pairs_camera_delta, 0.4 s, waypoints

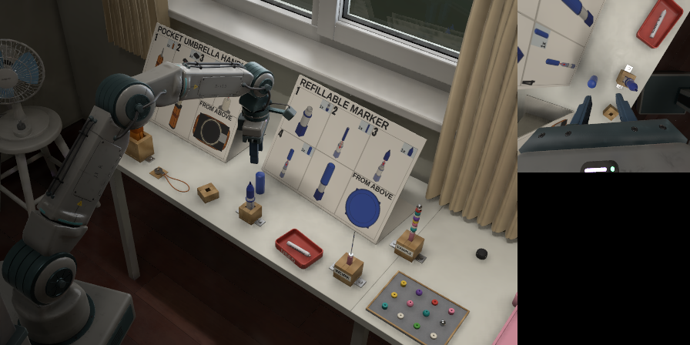R -6 -52 1609, 1 76 65, -21 64 -74, 44. Camera 1887, 0 -76 -65

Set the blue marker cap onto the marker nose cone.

position x=+8 y=+12 z=+53 rotation rx=-0.1 ry=-33.7 rz=-28.9 grip=+4
